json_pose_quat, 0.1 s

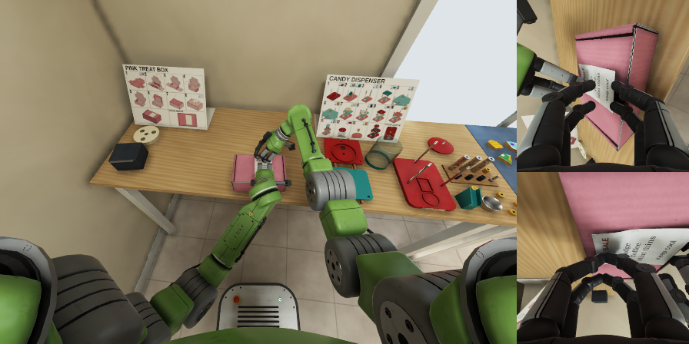R 648 -7 948, 2 54 -84, -100 2 -1, 0, tips 18 -1 145, 18 8 145, -18 4 146, -18 -5 146. L 545 -24 953, 74 -1 -67, -67 1 -74, 22, tips 18 19 147, 18 -19 147, -18 -19 147, -18 19 146. Base. Head 0 55. Camera 101 -1 1604, 57 0 -82, 0 -100 0
{"right": {"position": [0.648, -0.007, 0.948], "rotation": [0.204, -0.672, 0.685, 0.196], "gripper": 0.000, "thumb": [0.018, -0.001, 0.145], "index": [0.018, 0.008, 0.145], "middle": [-0.018, 0.004, 0.146], "ring": [-0.018, -0.005, 0.146]}, "left": {"position": [0.545, -0.024, 0.953], "rotation": [0.285, -0.639, 0.653, -0.290], "gripper": 0.022, "thumb": [0.018, 0.019, 0.147], "index": [0.018, -0.019, 0.147], "middle": [-0.018, -0.019, 0.147], "ring": [-0.018, 0.019, 0.146]}, "base": [0.000, 0.000, 0.000], "head": [0.001, 0.959]}

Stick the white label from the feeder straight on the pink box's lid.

{"right": {"position": [0.645, -0.006, 0.936], "rotation": [0.200, -0.672, 0.685, 0.199], "thumb": [0.019, 0.021, 0.130], "index": [0.018, -0.028, 0.122], "middle": [-0.018, -0.031, 0.121], "ring": [-0.018, 0.029, 0.121]}, "left": {"position": [0.547, -0.024, 0.952], "rotation": [0.286, -0.642, 0.650, -0.288], "index": [0.018, -0.018, 0.147], "ring": [-0.018, 0.019, 0.147]}}
